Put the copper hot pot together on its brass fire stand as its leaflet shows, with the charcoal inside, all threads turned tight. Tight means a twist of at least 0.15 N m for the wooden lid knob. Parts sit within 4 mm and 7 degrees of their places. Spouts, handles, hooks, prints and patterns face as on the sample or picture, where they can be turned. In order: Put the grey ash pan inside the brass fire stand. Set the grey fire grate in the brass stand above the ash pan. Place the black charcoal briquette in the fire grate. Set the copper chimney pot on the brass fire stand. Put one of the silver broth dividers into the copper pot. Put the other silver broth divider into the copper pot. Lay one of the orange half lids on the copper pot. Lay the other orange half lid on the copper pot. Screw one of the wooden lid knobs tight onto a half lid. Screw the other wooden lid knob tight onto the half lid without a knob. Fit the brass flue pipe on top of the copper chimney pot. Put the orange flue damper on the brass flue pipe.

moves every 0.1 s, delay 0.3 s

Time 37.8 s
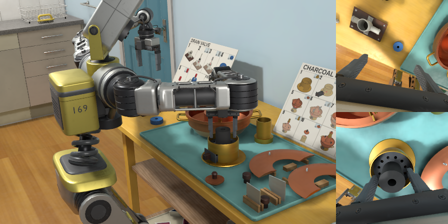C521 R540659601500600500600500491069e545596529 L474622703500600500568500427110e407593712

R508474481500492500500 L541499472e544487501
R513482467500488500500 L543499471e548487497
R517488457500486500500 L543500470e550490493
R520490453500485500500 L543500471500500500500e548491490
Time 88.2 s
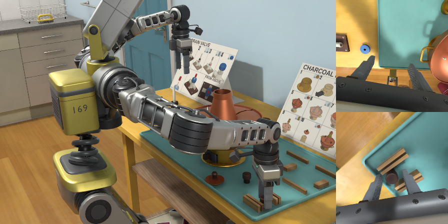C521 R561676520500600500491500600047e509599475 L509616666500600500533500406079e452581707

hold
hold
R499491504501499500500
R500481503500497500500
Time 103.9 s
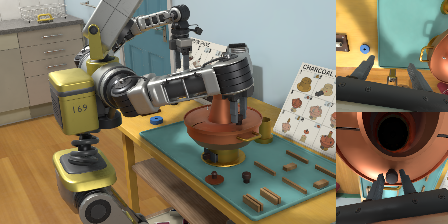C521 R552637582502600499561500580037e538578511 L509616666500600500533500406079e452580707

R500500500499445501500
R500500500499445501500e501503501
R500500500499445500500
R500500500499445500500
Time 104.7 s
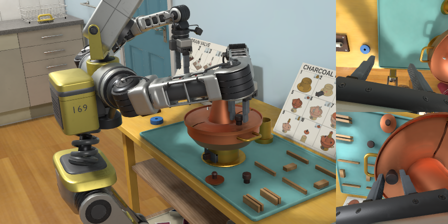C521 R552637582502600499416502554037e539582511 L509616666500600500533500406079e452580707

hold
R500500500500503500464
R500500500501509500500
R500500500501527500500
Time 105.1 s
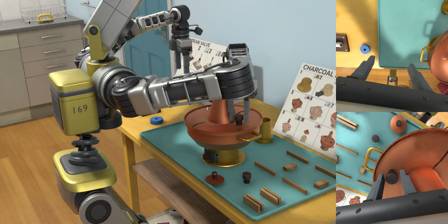C521 R552637582502600499407502538037e539581511 L509616666500600500533500406079e452581707

R500500500501545499500
R500500500501553499500
R500500500501554499500e499495500
R500500500501554499500
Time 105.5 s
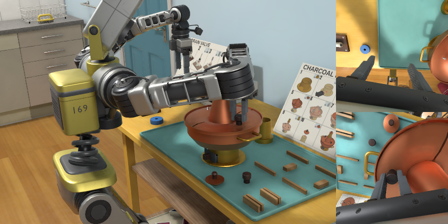C521 R552637582502600499422502562025e539581511 L509616666500600500533500406079e452581707

R500500500502554499500
R500500500502554499500e498495500
R500500500501554499500
R500501501501555499500
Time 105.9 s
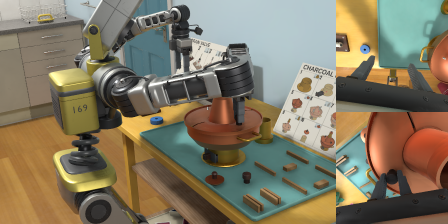C521 R552637582502600498492502600025e538580512 L509616666500600500533500406079e452580707

R501501501502555499500e499496500
R501501500502554499500
R500500500501554498500
R500501500501554498500e498494500
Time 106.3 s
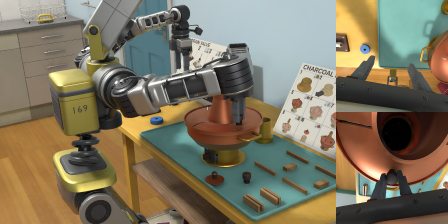C521 R551637582501600498568500574025e538578512 L509616666500600500533500406079e452581707

R500501500501554498500
R500500500501554498500
R501500500501555498500e498494500
R501501500501555498500
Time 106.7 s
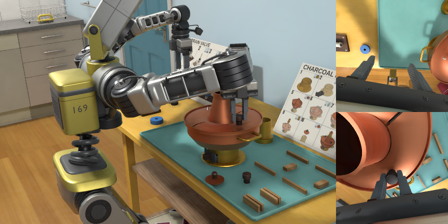C521 R552637582501600498600499501025e537576512 L509616666500600500533500406079e452580707

R500500500501554498500
R500500500501554498500e497492500
R500500500501554499500
R500500500501554499500
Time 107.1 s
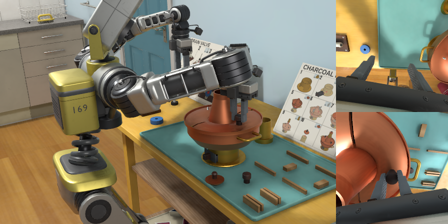C521 R552637582501600499569498428025e537574512 L509616666500600500533500406079e452580707

R500500500501554499500
R500500500501555499500e497491503
R500500501501555499500
R501500501501554499500
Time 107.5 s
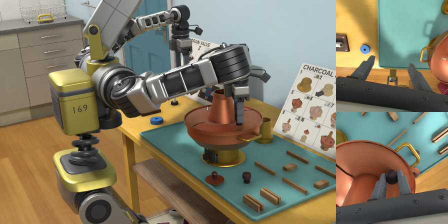C521 R552637582501600499495499400025e536571512 L509616666500600500533500406079e452580707

R501500500501554499500
R500500500501554499500
R500500500501551498500e496490503
R500501500501532499500
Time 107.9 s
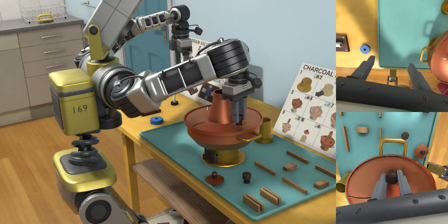C521 R552637582501600499423500436025e535568514 L509616666500600500533500406079e452581707

R500501500500511499500
hold
hold
R501500500500477499511
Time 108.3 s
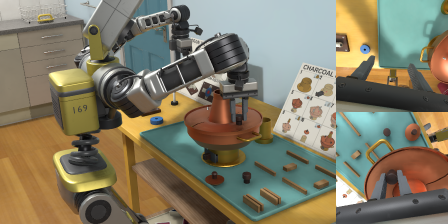C521 R551637582501600499401501490025e534565514 L509616666500600500533500406079e452581707

R501500500500454499500
R500500500500446500500
R500500500499445500500e502506498
R500500500499445500500
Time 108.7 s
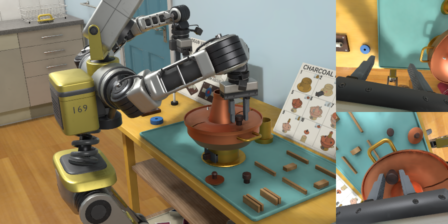C521 R552637582501600499406501467036e534566514 L509616666500600500533500406079e452581707

R500500500499445501500
R500500500499445501500
R500500500499446500500e502505500
R500500500499446500500
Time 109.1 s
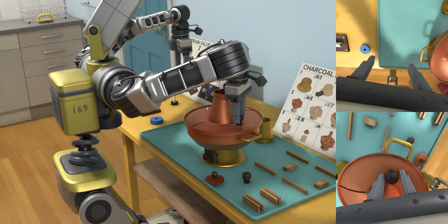C521 R552637582502600499461500408036e535569513 L509616666500600500533500406079e452581707

R500500500499445501500
R500500500499445501500e501504498
R500500500499445501500
R500500500499445500500
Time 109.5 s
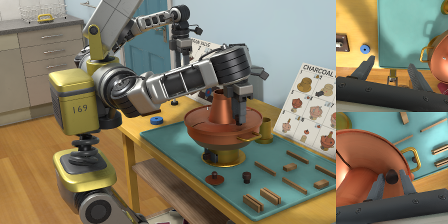C521 R552637582502600499541498409036e536572512 L509616666500600500533500406079e452580707

R500500500499446501500
R500500500499446501500e501504499
R500500500499445501500
R500500500499445500500
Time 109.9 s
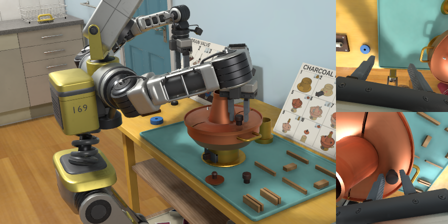C521 R552637582502600499595498469036e537575512 L509616666500600500533500406079e452580707

R500500500499445501500e501504499
R500500500499445501500
R500500500499446501500
R500501500499446501500e501504499
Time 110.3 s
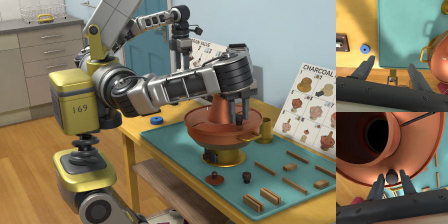C521 R552637582502600499587499548036e538577512 L509616666500600500533500406079e452581707

R500500500499445500500
R500500500499445500500
R499500500499445501500e500502499
R500500500499445501500
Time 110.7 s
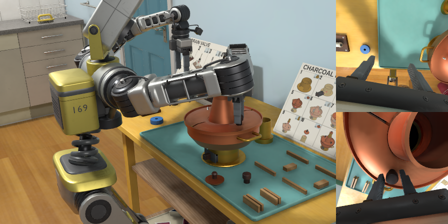C521 R552637582502600499524501597036e538579511 L509616666500600500533500406079e452580707

R500500500499446501500
R500500500499446501500
R500500500499449500500e501503501
R500500500499468500500
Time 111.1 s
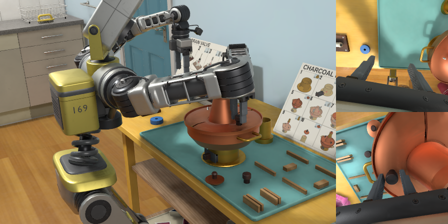C521 R551637582502600499444502583036e538581511 L509616666500600500533500406079e452581707

hold
R500500500500498500500
hold
hold
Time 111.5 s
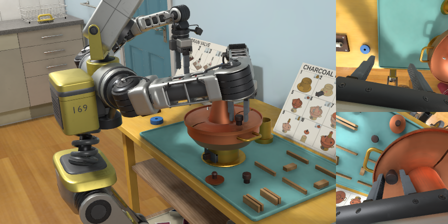C521 R551637582502600499408502538036e539582511 L509616666500600500533500406079e452580707

R500500500500503500486
R500500500500510500500
R500500500501528500500
R500500500501543500500e499495500
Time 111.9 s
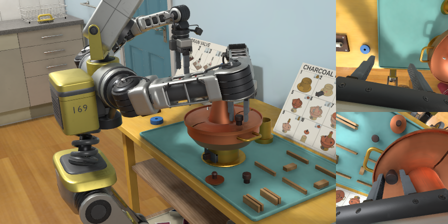C521 R551637582502600499407502538036e539582511 L509616666500600500533500406079e452581707

R500500500501538500500
R500500500500525499494
R500500500500519499500
R500500500501518500500
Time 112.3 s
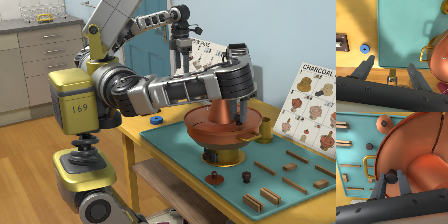C521 R551637582502600499433502574026e539581511 L509616666500600500533500406079e452580707

R500500500501518500500
R501500500500521500500
R501500500501534499500e499496501
R500500500501547499500
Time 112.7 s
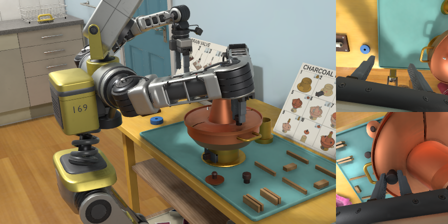C521 R551637582502600499458502591026e539581511 L509616666500600500533500406079e452580707

R500500500501554499500
R500500500501555499500e498494499
R500500500502555499500
R500500500502555499500
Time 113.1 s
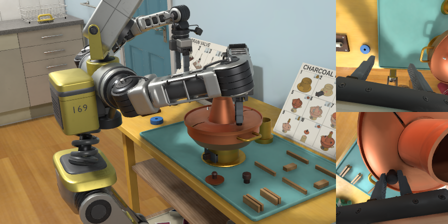C521 R552637582502600498514501599026e538580511 L509616666500600500533500406079e452580707

R500501500501555499500
R500501501501553499500e499495501
R500500501501540499500
R500500500501526499500
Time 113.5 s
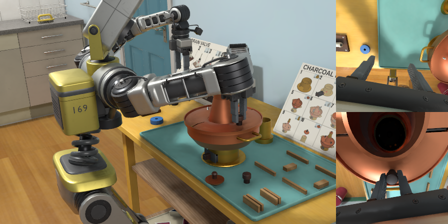C521 R552637582501600499583500556026e538578512 L509616666500600500533500406079e452581707

R501500500501520499500
R501500500501518499500
R500500500500518499500
R500500500500521499500e498494499
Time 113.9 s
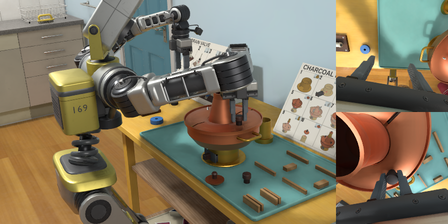C521 R551637582501600499600499505026e538576512 L509616666500600500533500406079e452580707

R500500500501533498500
R501500500501545498500
R500501500501545499500
R500500500500539499500
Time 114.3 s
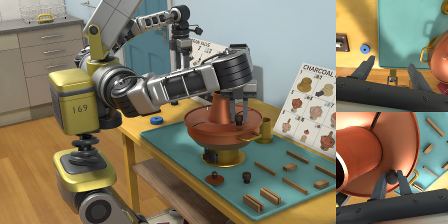C521 R552637582501600499596499473026e537575512 L509616666500600500533500406079e452580707

R500500500500536499500e498493502
R500500500500535499500
R500500500500534499500
R500500500501533500500
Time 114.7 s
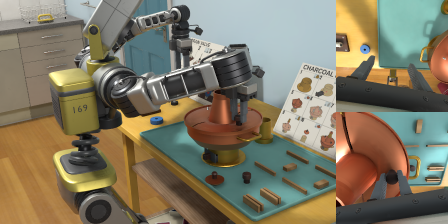C521 R552637582502600499561498421026e537574512 L509616666500600500533500406079e452580707

R500500500501526500500
R500500500500499500500
hold
hold
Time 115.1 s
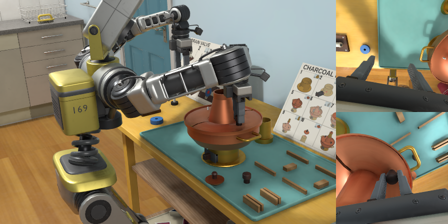C521 R552637582502600499516499401026e536572512 L509616666500600500533500406079e452581707

hold
hold
R500500500500500500500
R500500500500508500500
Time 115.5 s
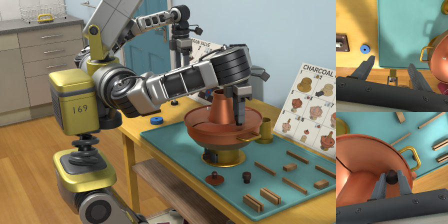C521 R552637582502600499521499402026e536573512 L509616666500600500533500406079e452581707

R500500500500516500500
R500500500500513500500
hold
hold
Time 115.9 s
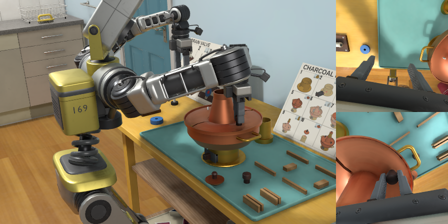C521 R552637582502600499514499401026e536573512 L509616666500600500533500406079e452581707

R500500500500507500500
R500500500500512500500
hold
R500500501500503500500
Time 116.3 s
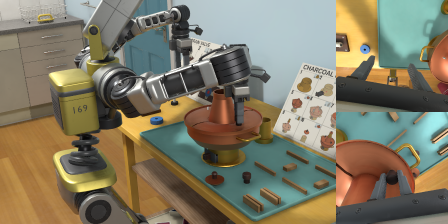C521 R552637582502600499505499400026e536572512 L509616666500600500533500406079e452581707

hold
hold
R500500500500501499520
hold
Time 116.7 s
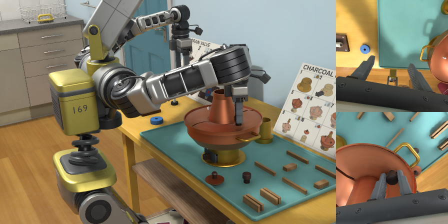C521 R552637582501600499496499400026e536572512 L509616666500600500533500406079e452581707

hold
hold
hold
hold
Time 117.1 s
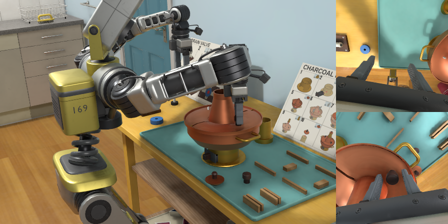C521 R551637582502600499495499400046e536572512 L509616666500600500533500406079e452581707

R500492500
R499484499500498500500
R499479497500496499500e494490497
R499478492500493498500
R498485482500489496500
R498496471500486494500
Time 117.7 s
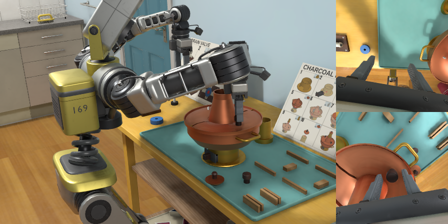C521 R551634582502600499496499400046e535571512 L509616666500600500533500406079e452581707

R498507465500484494500
R497514464501484494500
R495521465502484494500
R495526468502483494500
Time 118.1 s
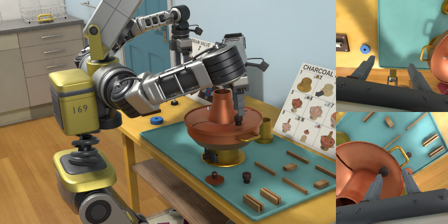C521 R551628574509600500511499401046e531571503 L509616666500600500533500406079e452581707

R495531474502483494500
R495535480502484494500
R498538488503484494500
R503540494503484495500
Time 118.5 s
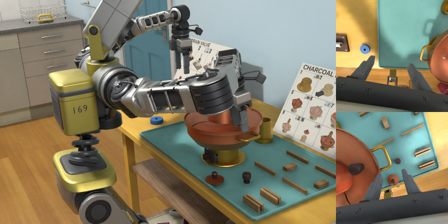C521 R550636559517598506536500407046e521583486 L509616666500600500533500406079e452581707

R506541498503484495500
R507538500504485495500
R506529502503489497500
R505519503502494498500
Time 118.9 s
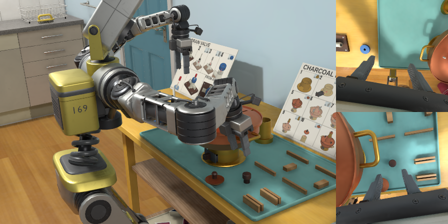C521 R549653553523596516558500418046e512595476 L509616666500600500533500406079e452581707

R503509502
hold
R500500500
hold
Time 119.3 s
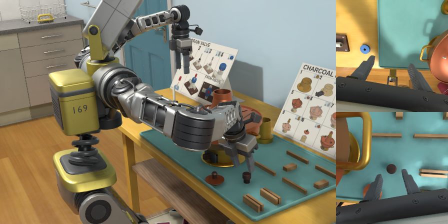C521 R552666553524594524571500429046e511598476 L509616666500600500533500406079e452581707

hold
R501504501
R502508502
R504514504e510501505
R505518505e512503508 Le501501500
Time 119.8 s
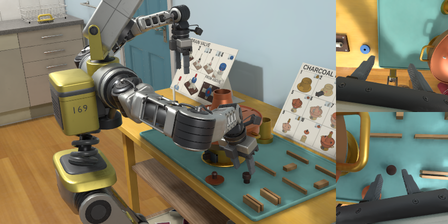C521 R552667554524594524571500429046e511598476 L509616666500600500533500406079e452581707

R504516505
R502511502
R501504501
hold
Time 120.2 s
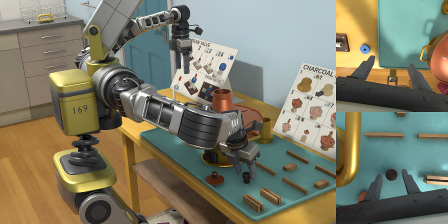C521 R554673555524594524571500429046e515598478 L509616666500600500533500406079e453581707

hold
R500500500500500500460
R500500500500500500460
R500500500500500500460
R500500500500500500490
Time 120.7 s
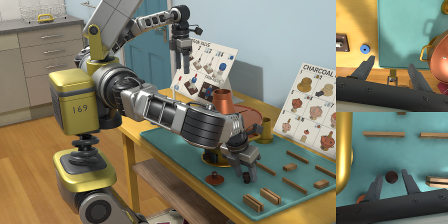C521 R554675556524594524571500429046e517598480 L509616666500600500533500406079e453581707

R500500500500500500490
R500500500500500500490
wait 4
R500492500500499500500
R499481500500497500500
R493467500500495500500
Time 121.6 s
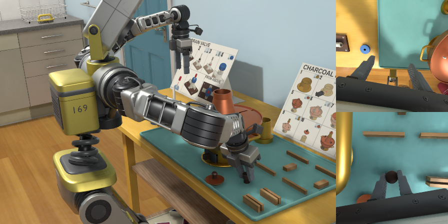C521 R554675556524594524571500429026e517598480 L509616666500600500533500406079e453581707

R486457500500492500500
R482451501499491500500
R480450503499491501500
R479451508500491501500
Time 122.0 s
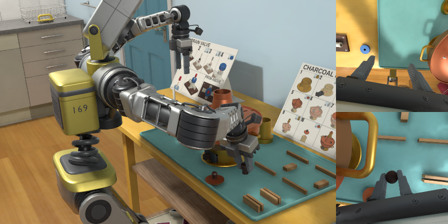C521 R552665556523594526575500433026e513598477 L509616666500600500533500406079e453581707

R478453514500490500500
R478458524500490500500
R478465534500490501500e528475520
R477475542500490501500e533469527
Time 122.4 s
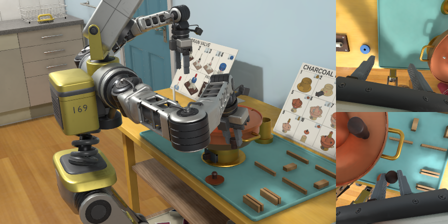C521 R543643558519594528583500445026e509597474 L509616666500600500533500406079e453581707

R477483546500491500500e535467536
R477489549501491500500e534469542
R478491550501490500500e530470547
R481493551501490500500
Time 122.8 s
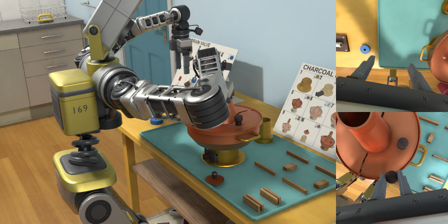C521 R533629573515594530591499458026e519587483 L509616666500600500533500406079e453581707

R486495553501490501500
R495499554500490501500
R506502552500490500500
R516505547501490500500e512501541
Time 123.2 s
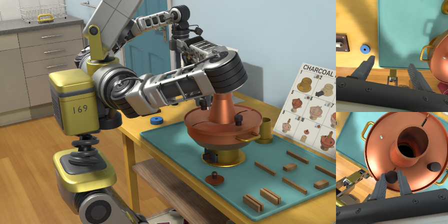C521 R523625595510594532596499471026e533574504 L509616666500600500533500406079e453581707

R522509538501491500500e509506531
R518513523501493500500
R510514510501496499500
R504509502501498499500
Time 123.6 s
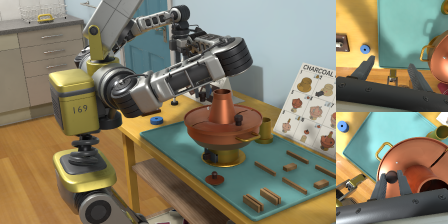C521 R526627617504594533599500486026e540570527 L509616666500600500533500406079e453581707

hold
R501501499
hold
hold
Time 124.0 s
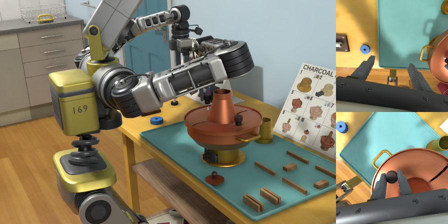C521 R529631621503594534600500492026e541574532 L509616666500600500533500406079e453581707

hold
R501502500
R501504500
R501506500
R500508500
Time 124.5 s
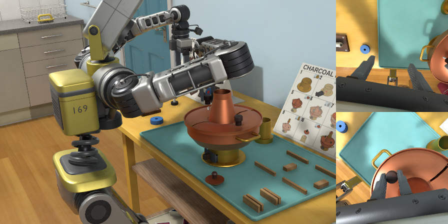C521 R529631621503594534600500492026e542574532 L509616666500600500533500406079e453581707

R500508500
R500507499
R500506499
R500504500
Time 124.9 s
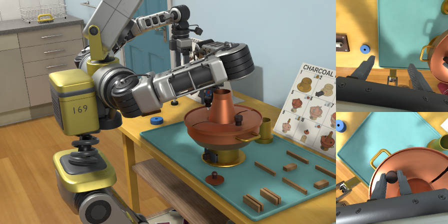C521 R530634621503594534600500492026e542575532 L509616666500600500533500406079e453581707

hold
hold
R500500500
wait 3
R500500500500500500520
hold
